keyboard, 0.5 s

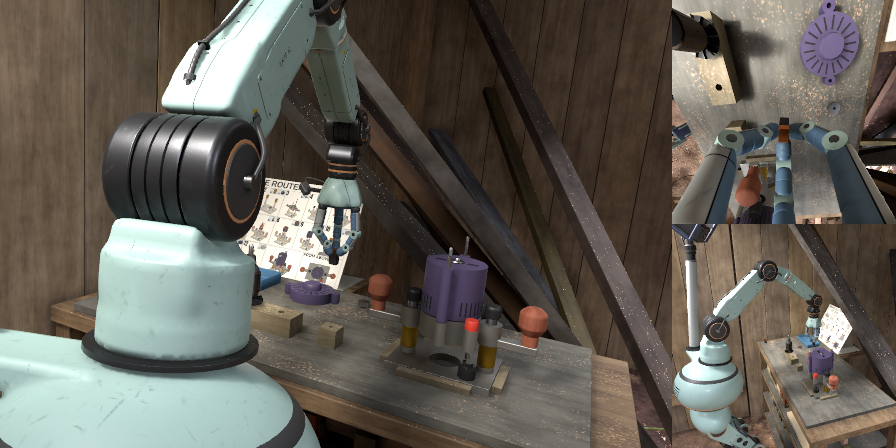R 20 249 1069, 0 100 1, 88 0 47, 9, tips 0 -13 146, 11 7 146, -10 6 146. Base. Camera 422, 2 18 98, 100 -9 0

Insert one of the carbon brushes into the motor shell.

> d82 r46 s71 q2 x9 index 1 -1 1
